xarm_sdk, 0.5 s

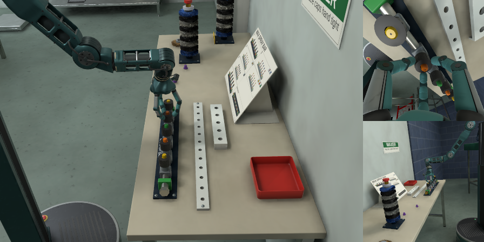R 526 -117 112, 1 -21 -98, 4 -98 21, 39, tips 0 -29 152, 24 14 153, -23 14 152. Base. Camera 143 -1209 895, 31 75 -58, 92 -40 -3
arm.set_servo_cartesian([526.3, -117.0, 112.5, 167.8, -0.1, 2.4])
arm.set_gripper_position(225)
arm.move_thumb(0.0, -28.6, 151.6)
arm.move_index(24.1, 13.9, 152.6)
arm.move_middle(-23.5, 13.6, 152.4)
base.move(0.0, 0.0, 0.0)

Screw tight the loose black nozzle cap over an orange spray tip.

arm.set_servo_cartesian([527.1, -117.3, 108.3, 167.6, 0.2, 68.4])
arm.set_gripper_position(211)
arm.move_thumb(0.0, -29.0, 151.5)
arm.move_index(21.1, 11.9, 151.4)
arm.move_middle(-22.9, 13.4, 152.3)
base.move(0.1, 0.0, 0.0)
